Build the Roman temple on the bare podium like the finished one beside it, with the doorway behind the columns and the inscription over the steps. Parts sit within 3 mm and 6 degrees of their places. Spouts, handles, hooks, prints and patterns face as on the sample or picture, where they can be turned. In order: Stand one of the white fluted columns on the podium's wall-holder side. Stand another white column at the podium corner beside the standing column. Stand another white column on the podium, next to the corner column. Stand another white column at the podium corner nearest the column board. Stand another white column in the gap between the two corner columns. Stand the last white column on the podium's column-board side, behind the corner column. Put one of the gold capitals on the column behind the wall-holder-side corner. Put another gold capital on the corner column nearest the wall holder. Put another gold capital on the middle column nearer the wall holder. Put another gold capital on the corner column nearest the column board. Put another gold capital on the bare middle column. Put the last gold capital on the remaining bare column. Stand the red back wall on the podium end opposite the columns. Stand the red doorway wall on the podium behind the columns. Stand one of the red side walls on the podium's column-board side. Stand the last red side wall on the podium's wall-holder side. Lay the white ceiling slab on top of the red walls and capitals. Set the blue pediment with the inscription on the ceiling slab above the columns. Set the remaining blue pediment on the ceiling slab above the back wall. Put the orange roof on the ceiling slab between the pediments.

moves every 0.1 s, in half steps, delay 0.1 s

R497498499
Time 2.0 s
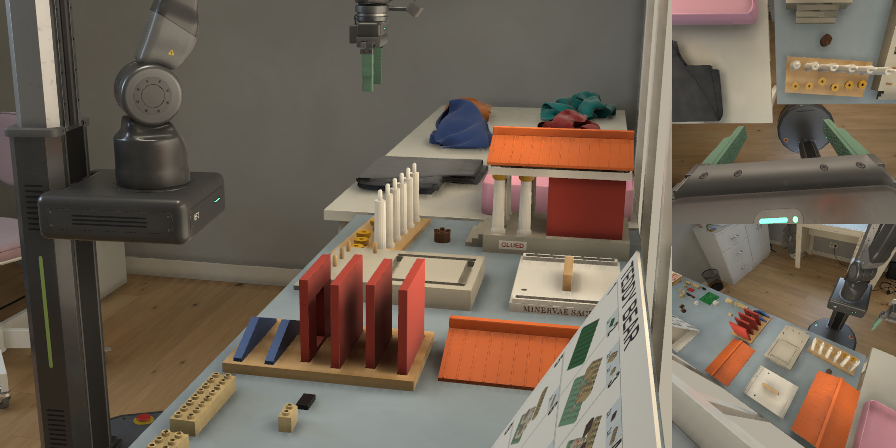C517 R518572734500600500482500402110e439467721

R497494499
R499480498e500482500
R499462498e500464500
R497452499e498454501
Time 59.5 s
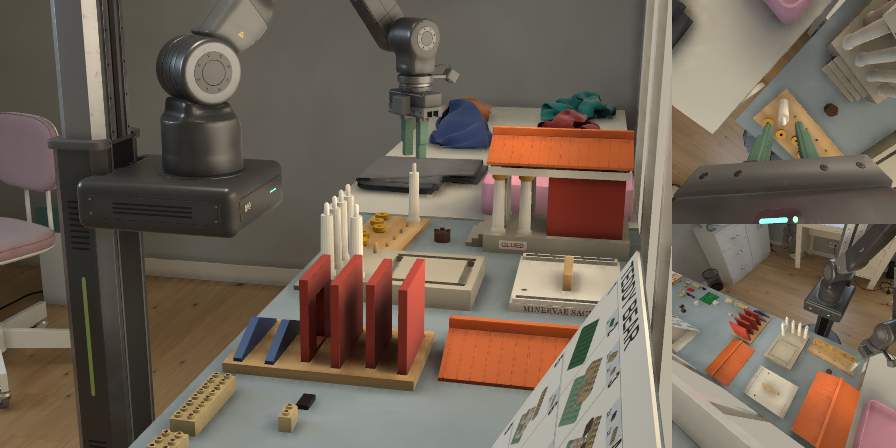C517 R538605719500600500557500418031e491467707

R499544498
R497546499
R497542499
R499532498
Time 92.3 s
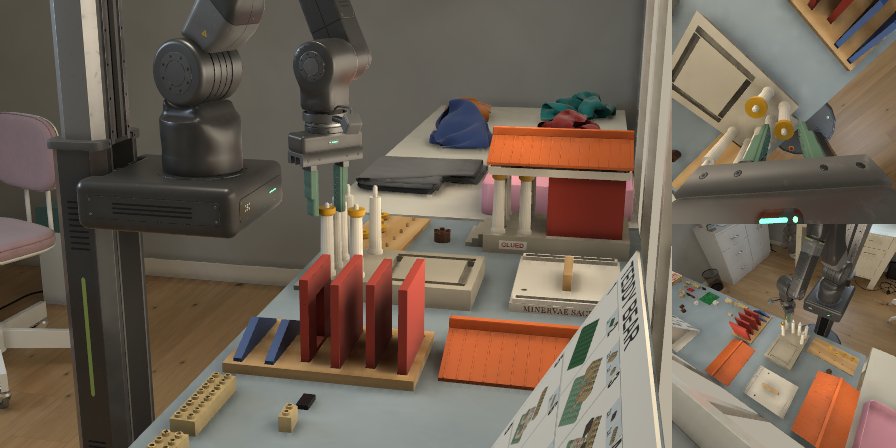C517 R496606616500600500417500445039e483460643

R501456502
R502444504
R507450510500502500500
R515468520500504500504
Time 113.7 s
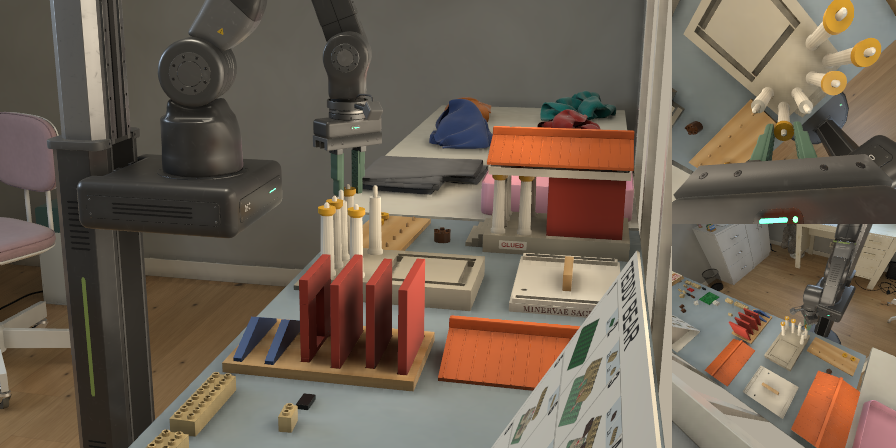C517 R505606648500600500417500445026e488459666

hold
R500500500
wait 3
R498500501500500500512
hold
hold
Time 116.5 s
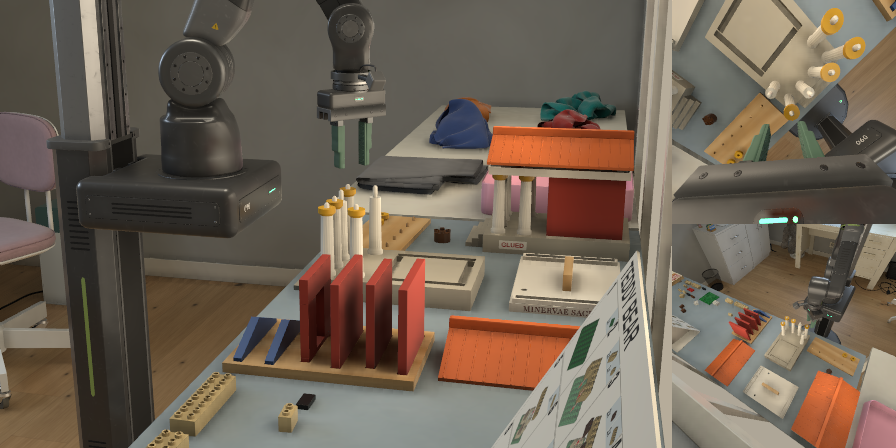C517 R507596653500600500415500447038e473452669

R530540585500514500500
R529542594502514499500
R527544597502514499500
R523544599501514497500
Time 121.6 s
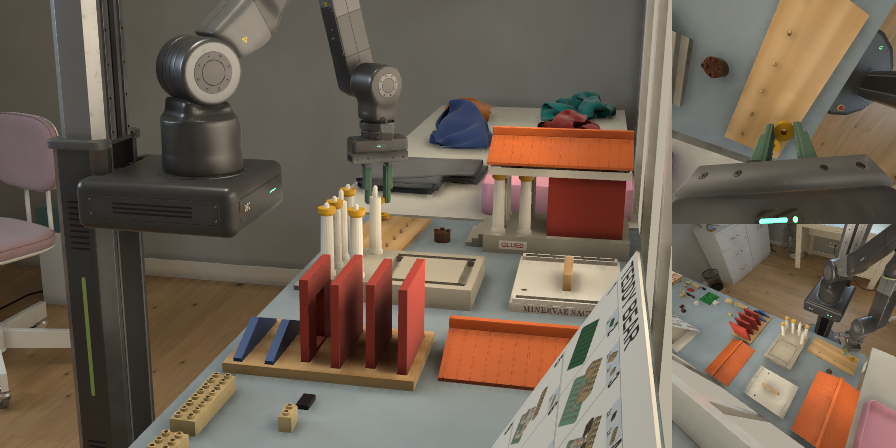C517 R520624705500600500403500475026e500476713

R499452400500504500500
R494450396500504500500
R490448395498504501500
R484448398498504501500
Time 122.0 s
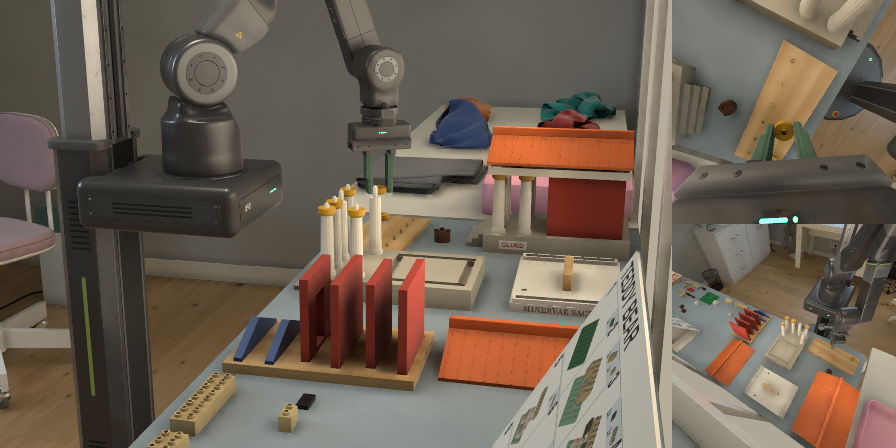C517 R519614684500600501403500478026e497467695

R480448398498504501500
R473448401498506501500
R466448401
R461450404498504501500
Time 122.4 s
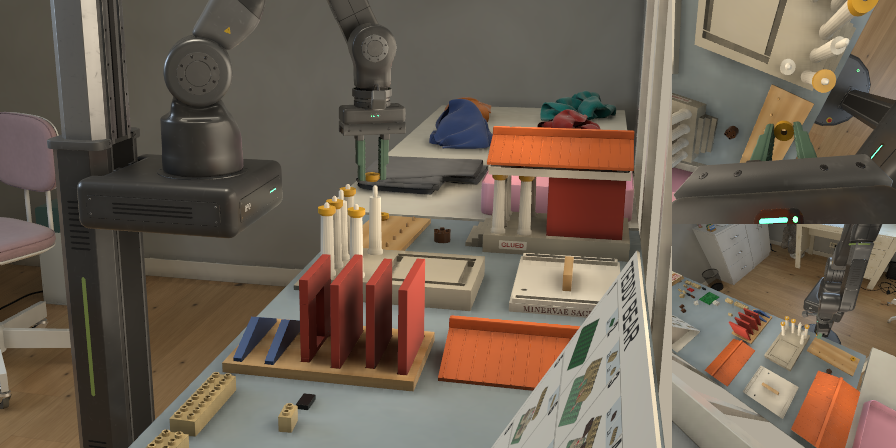C517 R515603663500600501402500481026e487458677

R457452405498504501500
R455458415498504501500
R458468427498504501500
R468496446
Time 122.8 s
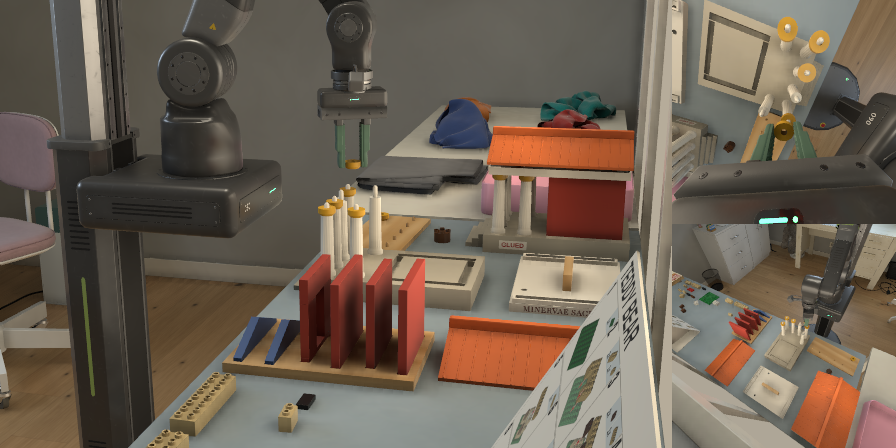C517 R506593644500600501401500484026e472452666

R480520463
R491532480
R497532493
hold
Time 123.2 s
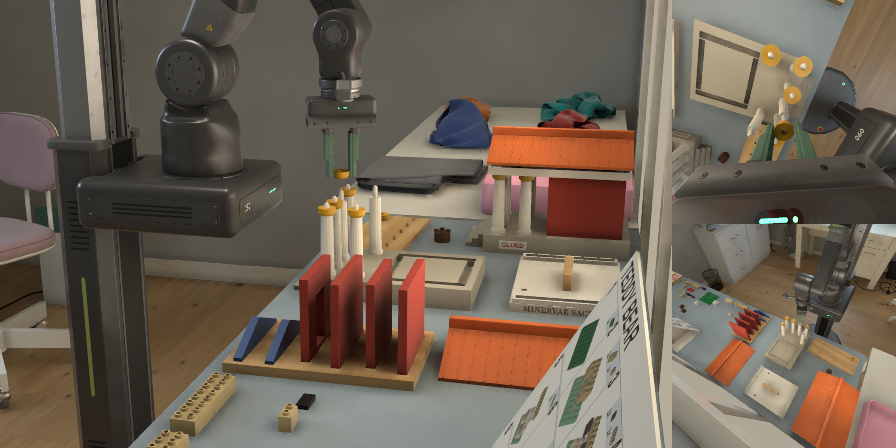C517 R502597637499600500401500485026e474453661

R498506501
R498500501
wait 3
R501500502
hold
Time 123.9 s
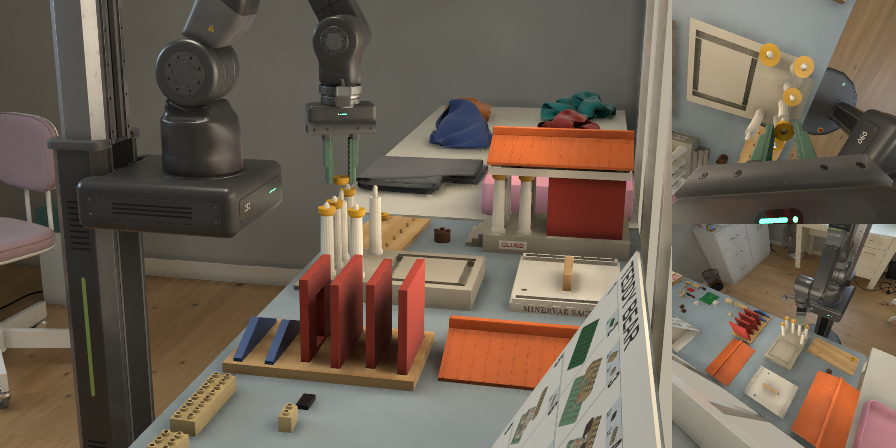C517 R502599637500600500401500485026e477454661

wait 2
R498502501
R500506500
R500510500
R500510500499502498500
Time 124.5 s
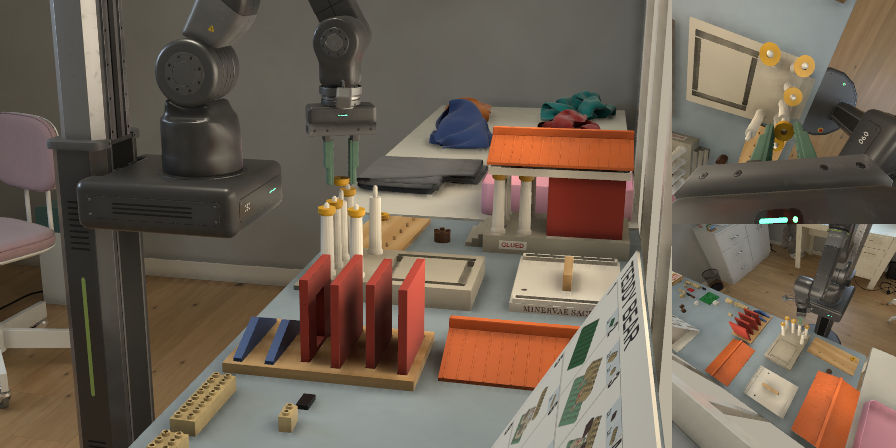C517 R502600637500600500401500485026e478455660

R498510501
R498512501
R500512500
R500510500
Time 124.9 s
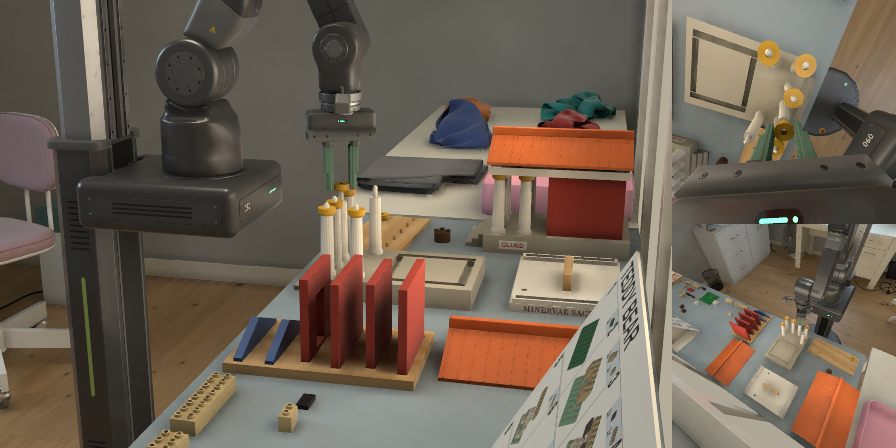C517 R502602637500600500401500486026e481456660

R500510500
R498512501
R498512501
R500510500
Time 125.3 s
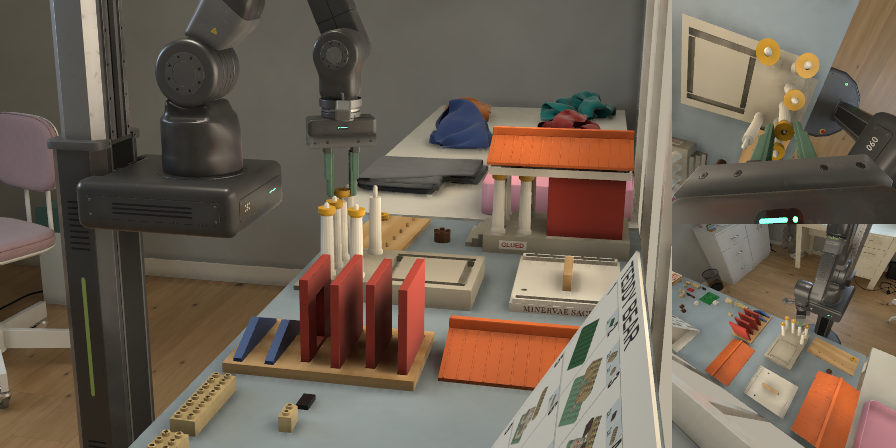C517 R502605637500600500401500485026e485458659

R498510501
R498508501
hold
R500500500
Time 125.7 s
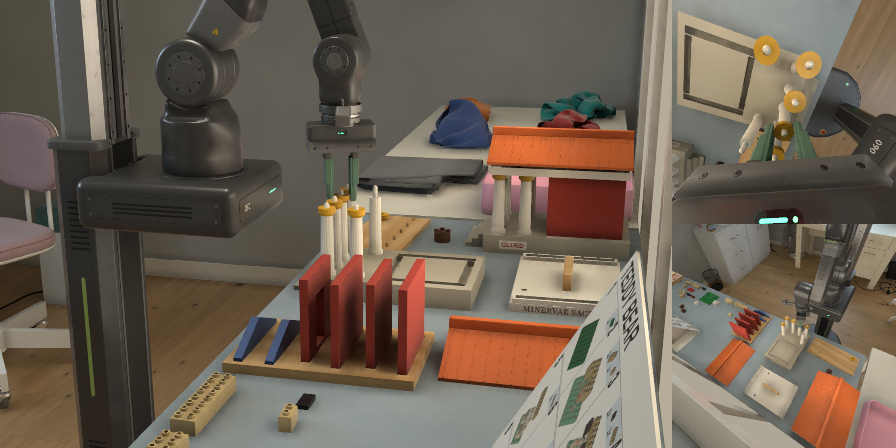C517 R502607637500600500401500486026e487459658

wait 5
R498500501500500500512
hold
hold
hold
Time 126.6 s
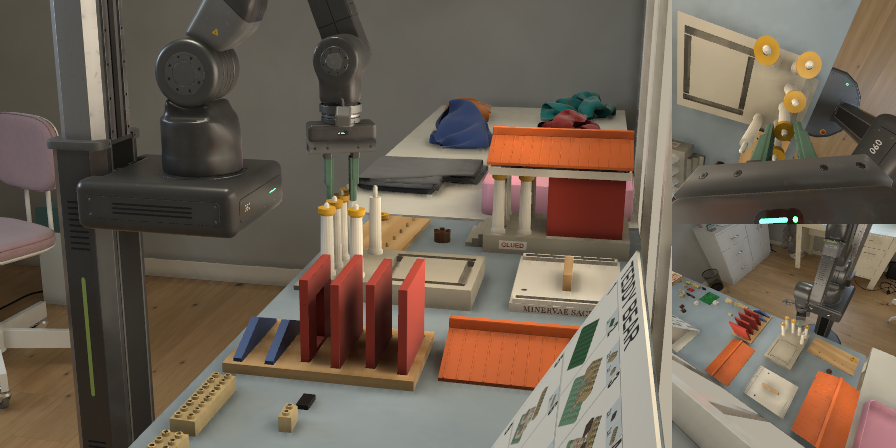C517 R502607637500600500401500485026e487459658

hold
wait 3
R500484500
R500468500
R499450503
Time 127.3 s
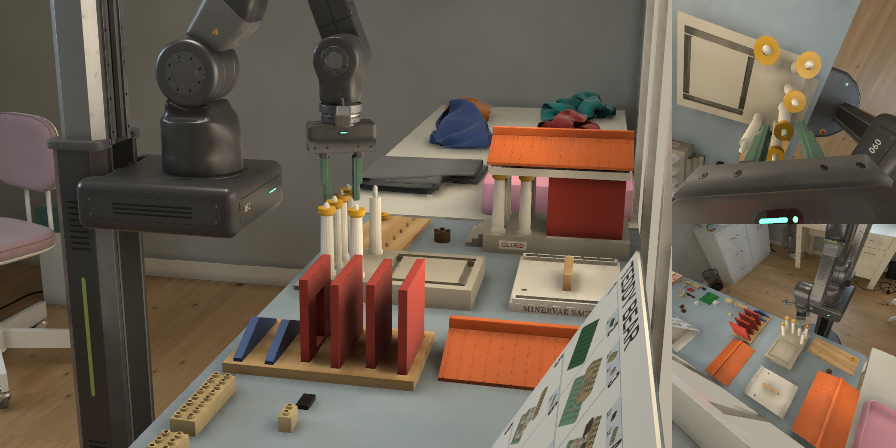C517 R502606637500600500401500485038e486458658

R501442506500498500500
R508454518500492500500
R517476534500484500504
R529500557500472500500
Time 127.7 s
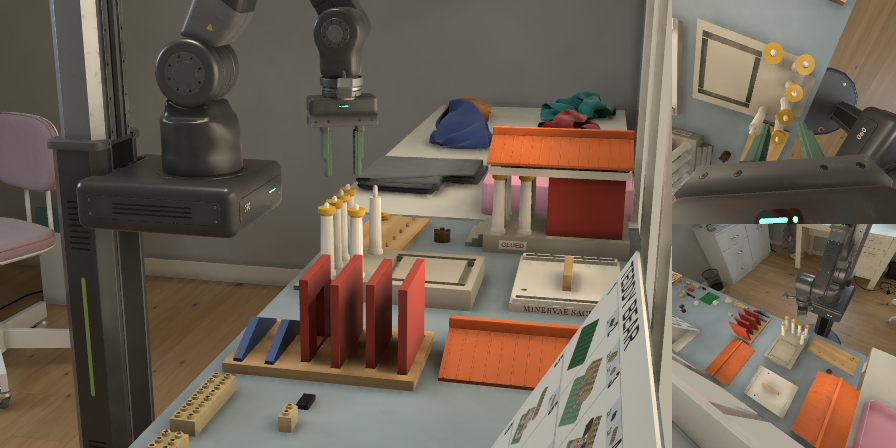C517 R503595639500600500401500483038e472452663

R540516578500464500506
R544526592503460501500
R544530598503456501500
R540534603502454499500
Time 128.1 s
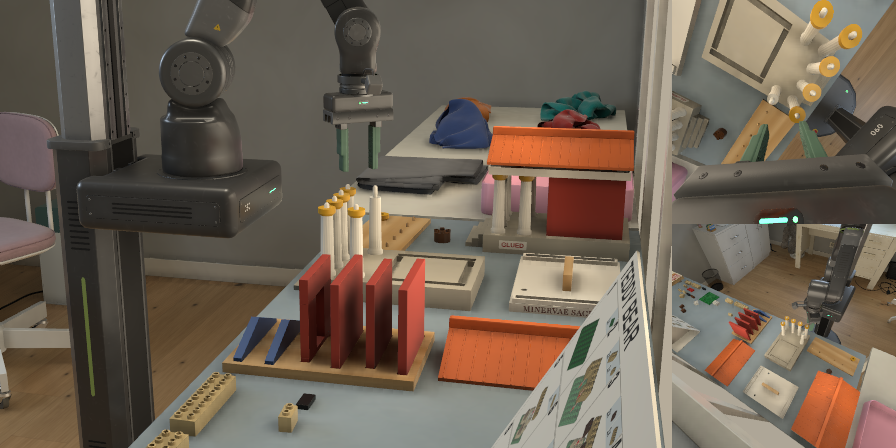C517 R511597654500600500408500460044e477454670

R534536605502454499500
R528538606502456499500
R523538605502456499500
R517538606502456499500
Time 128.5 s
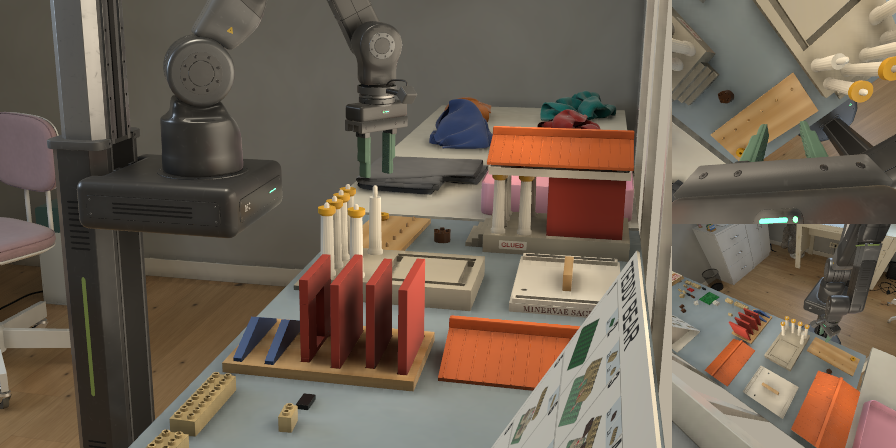C517 R518605676499600500427500432044e488459684

R513538607502454499500
R510538609502454499500
R507538608502456499500
R503538603502458499500
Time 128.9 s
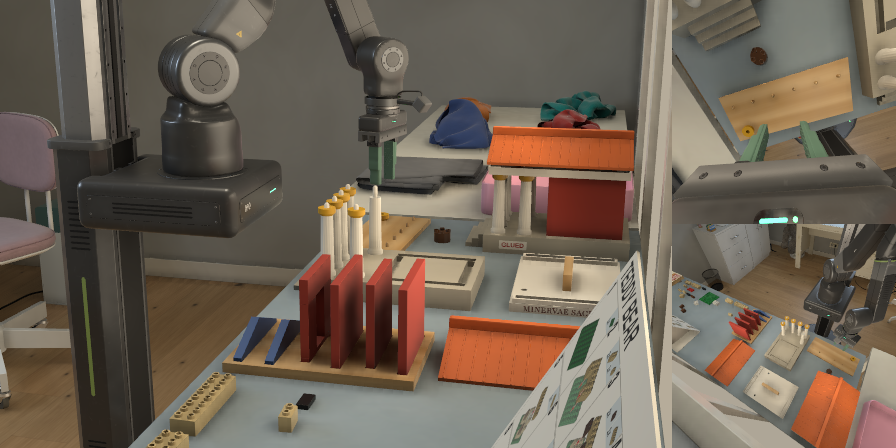C517 R522613699500600500453500412044e493466701

R498538597500460500500
R497544573500470500500
R498550546502482499500
R500546520503492501500
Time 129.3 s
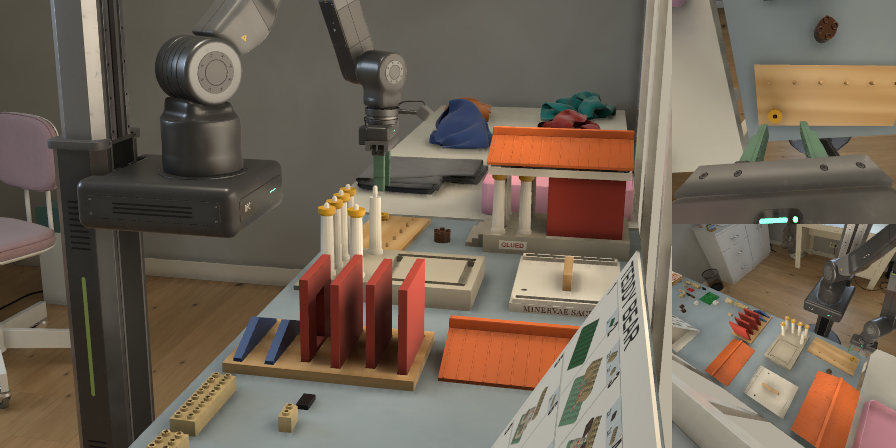C517 R522622719500600499479499402044e495475717

R498534505
R497518499502500499500
R499506498
hold
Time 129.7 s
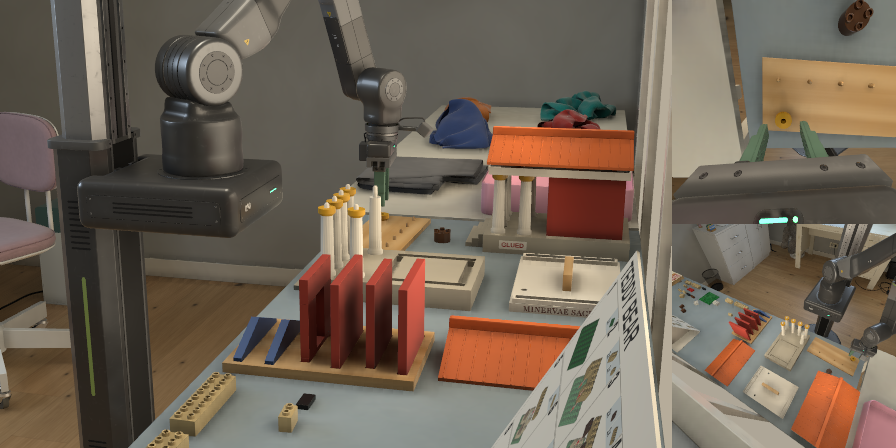C517 R522629722499600500483500401044e499481723

hold
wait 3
R498498496
hold
hold
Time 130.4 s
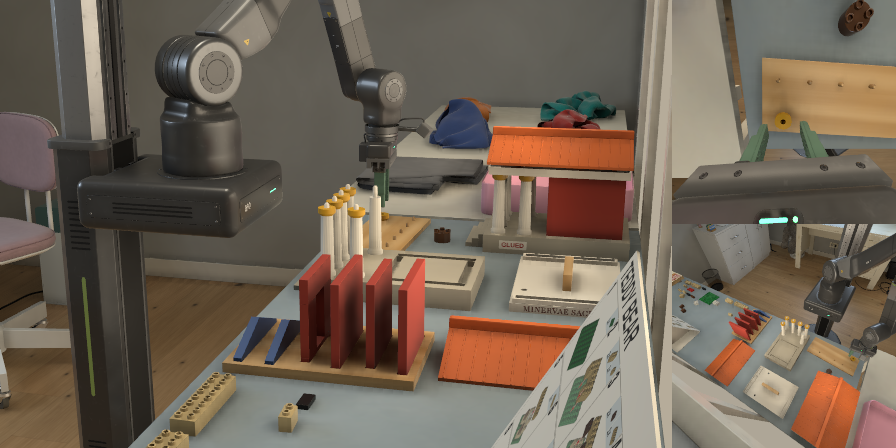C517 R522629722500600500483500402044e499481723

hold
R498508501
R498518501
R498526501
R500530500
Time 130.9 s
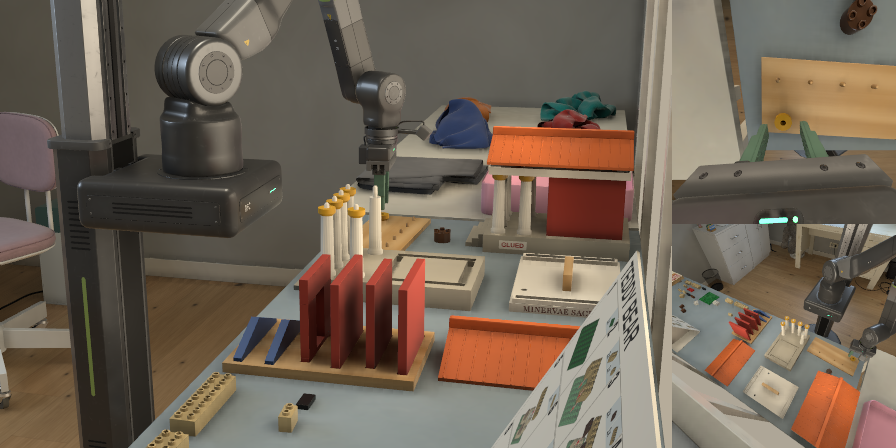C517 R522631722500600500483500402044e500483724

R500526500499500498500
R499518498
R497510499500500500500
hold
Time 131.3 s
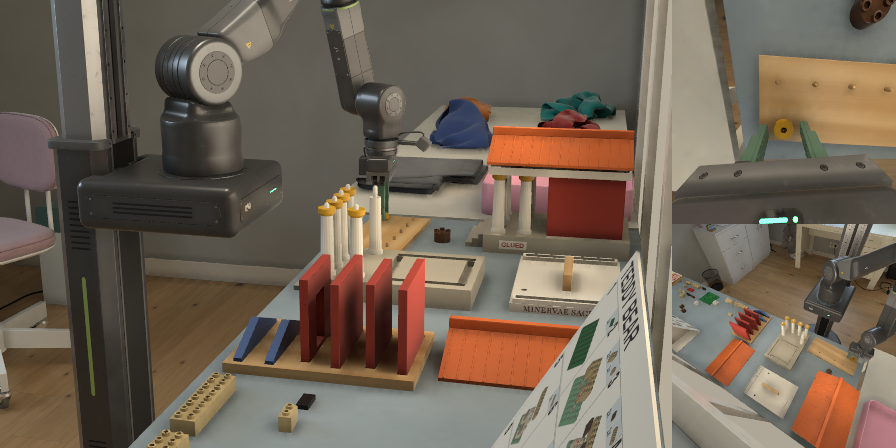C517 R522637722500600500483500401044e503488727

hold
R499498498500500500460
R499498498500500500460
R499498498500500500460
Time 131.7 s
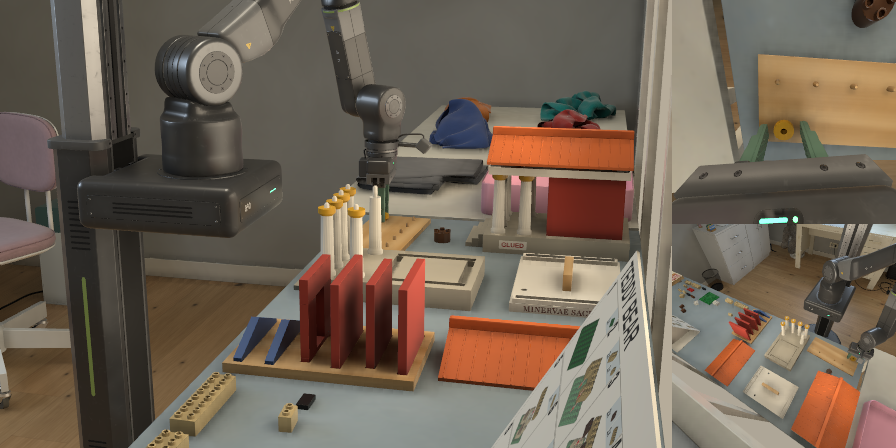C517 R522637722500600500483500402044e503488727

R499498498500500500463
hold
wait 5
R497486499
R498470496
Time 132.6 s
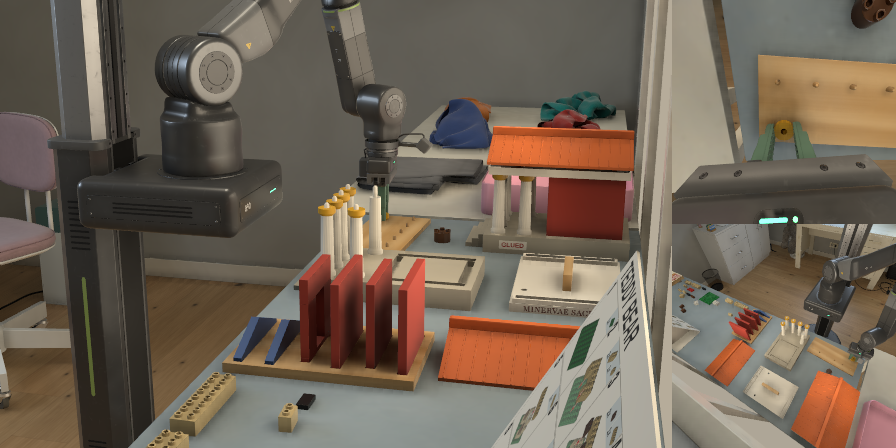C517 R522637722500600500483500402025e503488727

R498450486
R496436471
R494434446
R492440421
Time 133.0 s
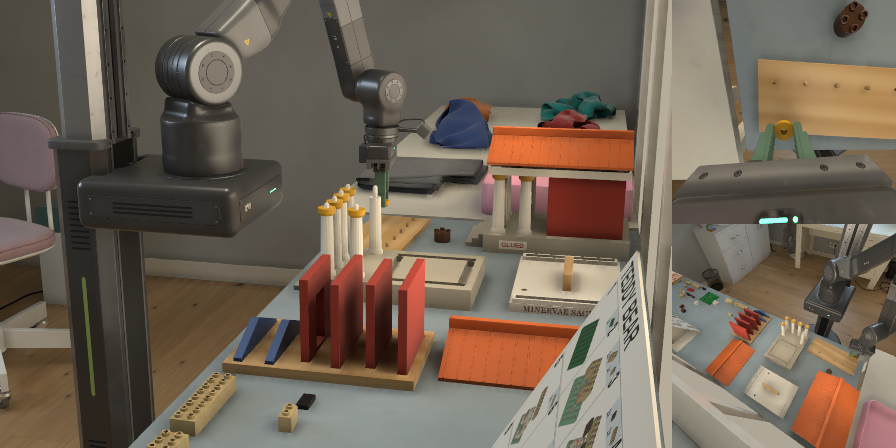C517 R522628719500600500483500402025e499480720

R492448405
R492452401500502500500
R492452401
R492452401
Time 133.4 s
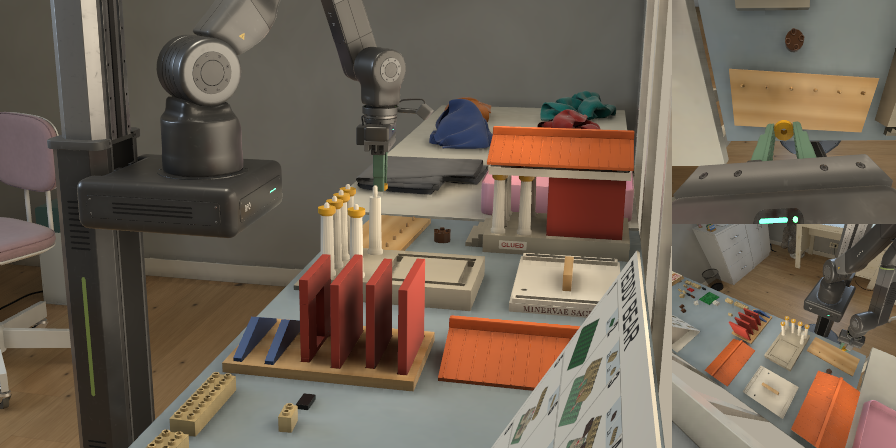C517 R521616701500600501482501402025e495469704

R492452399
R492454399497502499500
R492454401
R492452401
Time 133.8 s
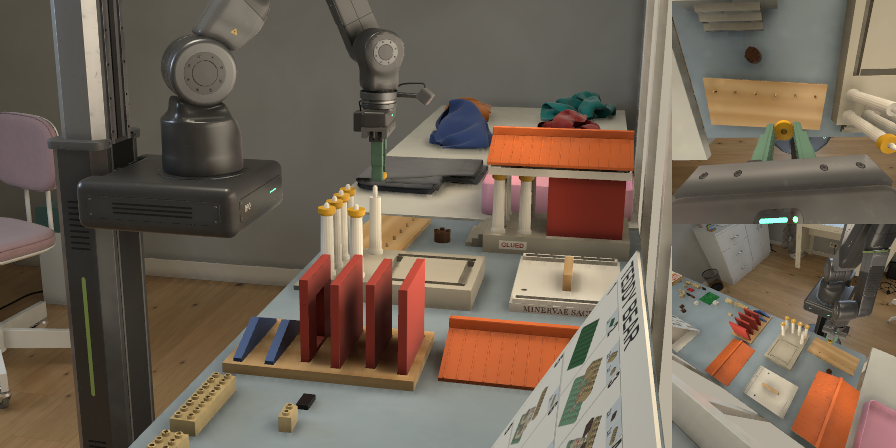C517 R519606679500600501481501402025e489460686

R492452401
R493454403
R494460411
R495472424498502501500
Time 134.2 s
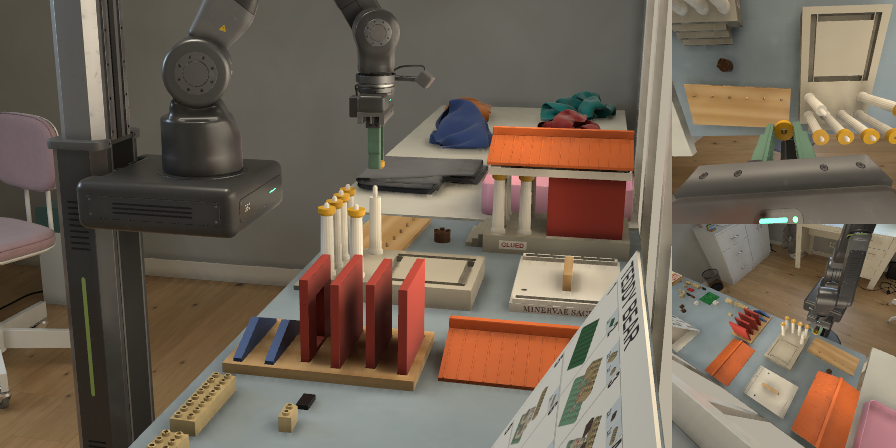C517 R517596659500600501481501402025e479454673

R497498442
R501522461
R500532480
R499528494
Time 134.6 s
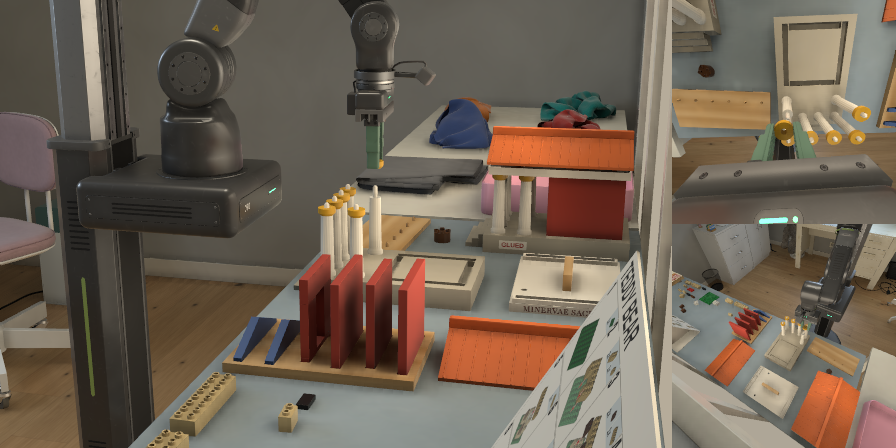C517 R517595646500600500480500402025e479454666

R500516500
hold
hold
hold
